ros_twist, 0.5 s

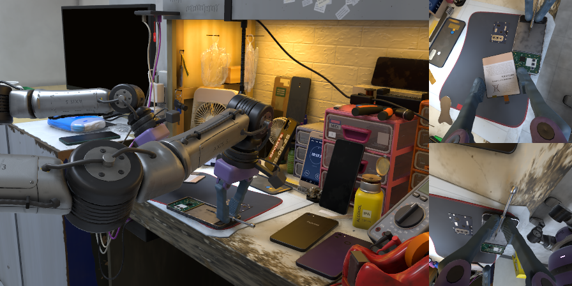R 666 -281 24, -2 22 -98, -100 -9 0, 6. L 680 -95 53, 31 -52 -80, -84 -55 3, 62. Camera 111 -882 386, 63 73 -26, 76 -65 2

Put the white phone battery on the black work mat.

right_twist: {linear: {x: 0.000, y: 0.000, z: 0.000}, angular: {x: 0.00, y: 0.00, z: 0.00}}
right_gripper: {position: 0.000}
left_twist: {linear: {x: 0.020, y: 0.068, z: -0.043}, angular: {x: 0.25, y: 0.14, z: 0.27}}
left_gripper: {position: 0.057}
